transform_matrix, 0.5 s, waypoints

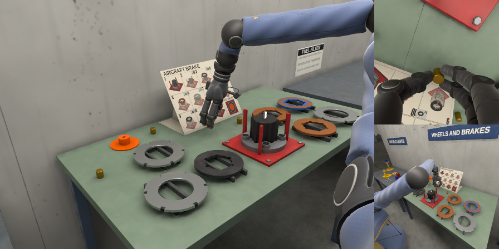R 544 -727 56, 25 -3 -97, 13 99 0, 10, tips 0 -17 176, 15 16 178, -15 16 178. Base. Camera 236 286 513, 34 -85 -41, -93 -35 -4
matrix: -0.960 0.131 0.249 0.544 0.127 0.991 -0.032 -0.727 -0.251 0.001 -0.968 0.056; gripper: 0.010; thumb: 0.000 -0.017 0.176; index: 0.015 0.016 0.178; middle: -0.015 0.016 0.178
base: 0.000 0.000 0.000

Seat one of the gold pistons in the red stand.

matrix: -0.968 0.040 0.246 0.463 0.039 0.999 -0.008 -0.699 -0.246 0.002 -0.969 0.124; gripper: 0.000; thumb: 0.000 -0.006 0.172; index: 0.015 0.007 0.175; middle: -0.015 0.008 0.175
